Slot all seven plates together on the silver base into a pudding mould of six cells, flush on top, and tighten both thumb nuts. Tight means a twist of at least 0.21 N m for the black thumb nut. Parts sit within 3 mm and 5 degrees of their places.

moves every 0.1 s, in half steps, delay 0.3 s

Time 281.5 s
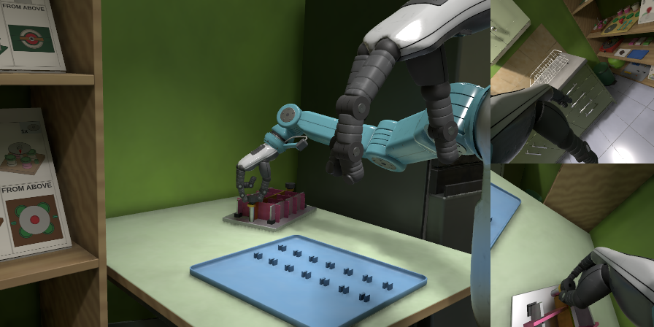C511 R507586569500600500402500482012t515527624i516564625m507543572e582546529 L529521346501600500584499554096t515512623i521394624m504394625e591511313

Ri501492498m500500497
hold
Rm500500497
hold
Rm500500497
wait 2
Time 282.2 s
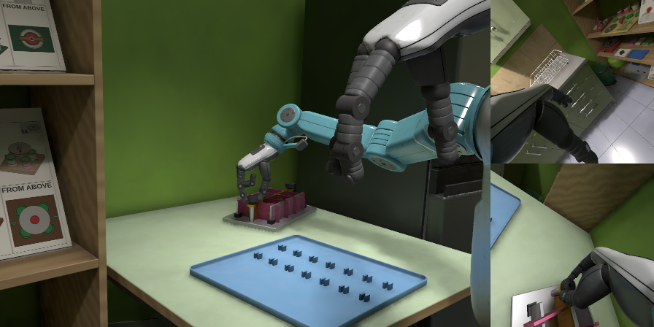C511 R507586569500600500402500482011t515527624i515564626m507543567e582546529 L529521346501600500584499554096t515512623i521394624m504394625e591511313

Rt501506499i501494499m500500501
Rt500497500i500503500m500500503
Rt499495500i501505500m500500504
Rt494496500i505503500
Rt489501500i511499500m500500503
Rt485506500i514494500
Rt487508500i512493500m500500502
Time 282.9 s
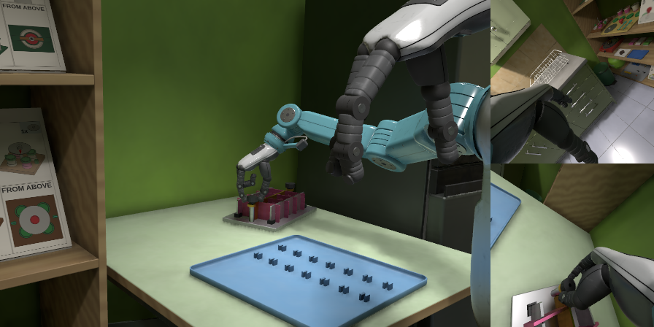C511 R507586569500600500402500482015t515525624i516566626m507543567e582546529 L529521346501600500584499554096t515512623i521394624m504394625e591511313

Rt495508500i505492500
Rt503509500i498491499m500500501
Rt508510499i494490497m500500501
Rt509507500i494493498
Rt508505500m500500501
